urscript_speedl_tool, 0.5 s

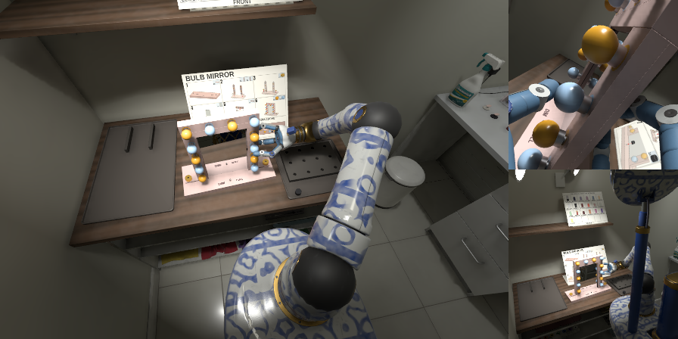R -2 583 516, -97 0 -25, -25 -1 97, 50, tips 0 -46 146, 15 21 141, -16 21 142. Base. Head -10 55. Camera 756, 0 82 57, 100 0 0

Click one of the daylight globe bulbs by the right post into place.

speedl(in_tool([-0.001, 0.003, 0.000, 0.00, 0.00, 0.00]), a=5)
rq_move(147)
set_thumb([0.000, -0.075, 0.021])
set_index([0.053, 0.052, 0.032])
set_middle([-0.053, 0.049, 0.030])
set_base([0.000, 0.000, 0.000])
set_head([0.00, 0.00])
